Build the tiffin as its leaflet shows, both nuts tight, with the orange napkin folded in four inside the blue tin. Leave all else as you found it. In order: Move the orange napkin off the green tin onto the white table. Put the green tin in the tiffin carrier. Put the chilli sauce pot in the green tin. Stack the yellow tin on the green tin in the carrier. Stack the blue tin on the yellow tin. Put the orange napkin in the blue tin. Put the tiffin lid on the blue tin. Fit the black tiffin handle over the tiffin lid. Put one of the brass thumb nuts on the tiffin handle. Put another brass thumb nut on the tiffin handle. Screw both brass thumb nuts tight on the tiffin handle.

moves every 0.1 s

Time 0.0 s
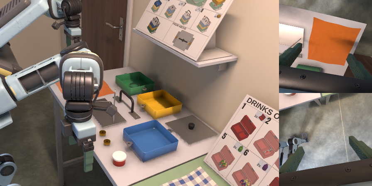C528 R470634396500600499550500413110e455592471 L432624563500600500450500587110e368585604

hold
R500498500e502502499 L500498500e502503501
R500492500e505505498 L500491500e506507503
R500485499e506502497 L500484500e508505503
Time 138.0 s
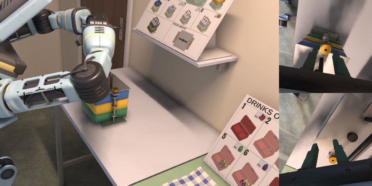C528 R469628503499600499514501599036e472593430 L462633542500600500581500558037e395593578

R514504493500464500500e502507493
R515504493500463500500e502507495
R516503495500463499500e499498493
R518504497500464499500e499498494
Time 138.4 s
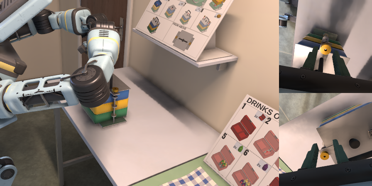C528 R476630500500600499460501592036e473594427 L462634542500600500581500558037e395593578

R519504498500464500500e501505496
R520506499501464500500e502507499
R520507501501465500500
R518506502501470499500
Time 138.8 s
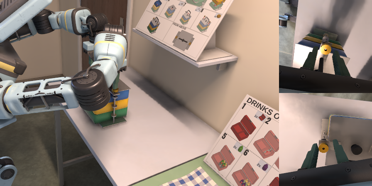C528 R484633499499600500420500559036e473597426 L462633542500600500581500558037e395593578

R514504503500476499500
R509503502500485500500
R504501501
hold
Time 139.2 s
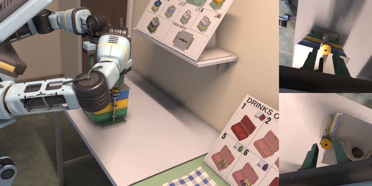C528 R487634500499600500410499544036e474599427 L462634542500600500581500558037e395593578

hold
R500504502500499499500 L499504501500499499500
R500509503500498499497 L498509502500498499497
R500512503 L498511502
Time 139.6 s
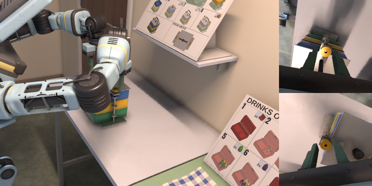C528 R487636501500600500409500542033e474600428 L461636543501600500580500560033e394593579

R500511501 L500510501500500500464
R500506500500500500467 L500506500
R500502500500504500500 L500504499500504501500
R500501500500523500500e499495499 L500504499501523501500
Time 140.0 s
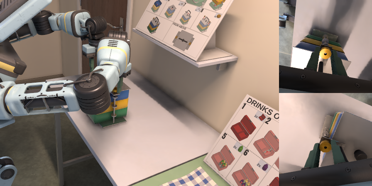C528 R487638501500600500412500548027e474601428 L461637543500600500584500554027e394594580

R500501500500543500500 L500504499501543501500
R500501500501552501500 L500504499500552501500
R500501500501554501500e499495499 L500504499500555501500
R500501500500554501500 L500504499500555501500
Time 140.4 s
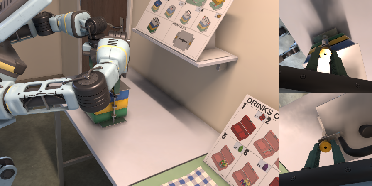C528 R487638501501600500471500596027e474599427 L462637543501600501598499481027e395596580

R500501500500554501500 L499504499500555501500
R500501500500554501500e499496499 L499504499500555501500
R500501500500555500500 L499504499500555502500
R501500500501555500500 L499504499500555502500
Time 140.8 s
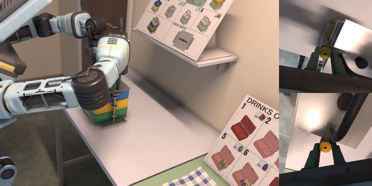C528 R487638501501600500550500587027e473597427 L462637543501600500554500416027e395598580

R501500500501554501500e499496498 L499504499500555501500
R500500500501554501500 L499504500500556501500
R500500500500554500500e498493499 L498504500500555501500
R500500499500555500500 L498504500501555501500
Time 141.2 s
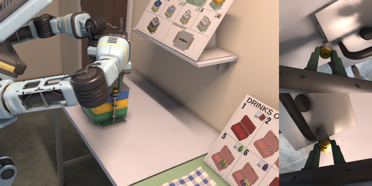C528 R487638501500600500597500524027e473595427 L462637543501600500475500403027e395599580

R500500499500555500500 L498504500501555501500
R500500499500554501500e498493499 L499503500501555502500
R500500499500554501500 L499503501501555502500
R500500500500554501500 L499503501500555501500
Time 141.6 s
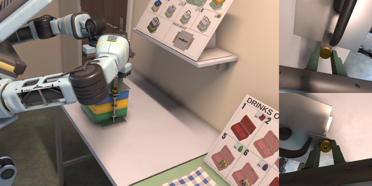C528 R487638501501600500584500445027e472593426 L462637543501600500412501452027e396600580

R500500500500554501500e498494500 L499503501500555501500e499500501
R500500500500554501500 L499503501501555501500e499494500
R500500500500554501500 L499503501501555501500
R500500500501554500500 L499503501501554501500
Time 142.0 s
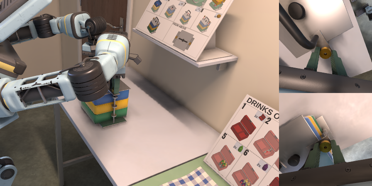C528 R487638501500600500517500402027e471590427 L462637543501600500405501531027e395599580

R500500500501554500500e498494499 L500503501500554501500
R500500500501554501500 L500503501500555502500
R500500500501554501500e497492500 L500503501501555501500
R500500500501554500500 L500503501501555501500
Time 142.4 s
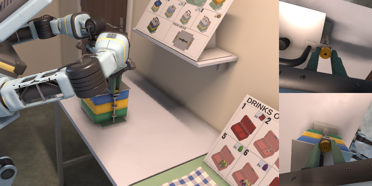C528 R487638501500600500441500420027e470587426 L461637543501600500457500590027e396600580

R500500500500554500500 L500503501501555501500
R500500500500554501500e497492500 L500503500500555501500
R500500500501550500500 L500503500500551501500
R500500500500532500500 L500503500500532501500
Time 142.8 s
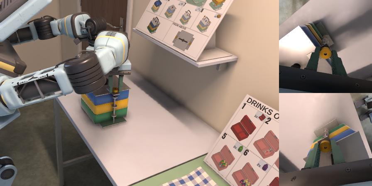C528 R487638501501600500402501482027e469584426 L461637543500600500530500595027e396601580

L500503500500512500500
hold
hold
R500499500500500500510 L500503500500500501510
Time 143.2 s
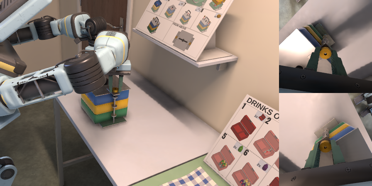C528 R487638501500600500401500486027e469584427 L461637543501600500534500594027e396601580

R500499500500496500506 L500503500500496500506
R500500500500477500500 L500503500500477500500
R500501500500457500500e502505499 L500500500500457500500
R500500500500448500500 L500499500500448500500
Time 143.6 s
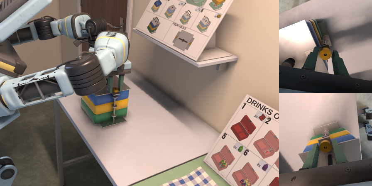C528 R487638501500600500416501446033e470585426 L461638543500600500492500600033e396601580

R500500500499446500500 L500499500500447500500e498493500
R500500500499446499500 L500500500500446499500
R500500500500446499500e502505500 L500500500500446499500
R500501500500446500500 L500500500500446500500
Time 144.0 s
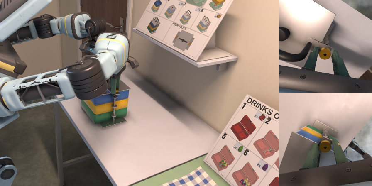C528 R487638501501600500482500402033e471588426 L461638543500600500422500563033e395599580

R500500500500446500500 L501500500500446500500
R501500500499446500500e502506501 L500500500500446500500
R500500500499446499500 L500500500500446499500
R499500500500445499500e501503500 L500500500500445499500
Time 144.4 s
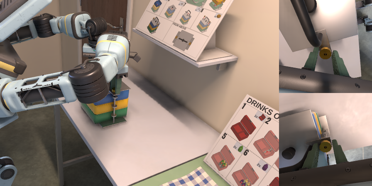C528 R487638501501600500559500420033e472591426 L462638543500600500401500486033e395598580

R500501500500446500500 L500500500500446499500
R501500500500447500500 L500500500500446500500
R500500500499446499500 L500500500499446500500
R500500500499445499500e501503502 L500500500500446499500
